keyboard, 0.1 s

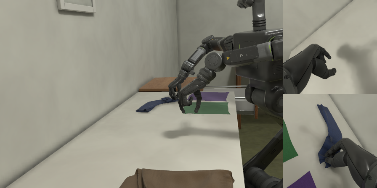R 198 430 1788, 1 100 0, -96 1 -28, 0, tips 16 38 125, 25 50 126, 7 51 125, -10 40 59, -21 40 53. L 179 323 1114, 0 100 -1, 99 0 -16, 22, tips 16 -21 124, 15 -73 125, 6 -43 74, -10 -40 66, -21 -39 59. Base. Camera 1227, -1 21 98, 100 7 0

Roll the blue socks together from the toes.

R> a2 r3 i1 l1
